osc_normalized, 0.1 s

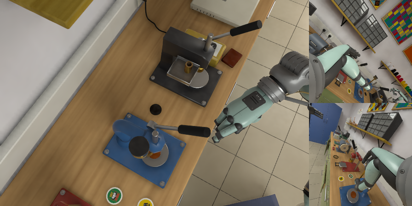R 283 -485 403, 33 25 -91, 89 24 39, 39, tips 15 10 114, 15 84 115, 6 44 74, -10 40 66. L 478 105 469, -18 -98 -5, -98 19 -7, 96, tips 15 12 123, 21 -106 124, 4 -106 125, -13 -107 122. Camera 490 -375 991, -8 -37 -93, -98 20 1

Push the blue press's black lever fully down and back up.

[0.002, 0.003, 0.002, 0.000, 0.000, 0.000, 0.19, 0.000, 0.000, 0.000, 0.000, 0.000, 0.000, 0.000, 0.000, 0.000, 0.000, 0.000, 0.000, 0.000, 0.000, 0.000, 0.000, 0.000, 0.000, -1.00, 0.000, 0.000, 0.000, 0.000, 0.000, 0.000, 0.000, 0.000, 0.000, 0.000, 0.000, 0.000]
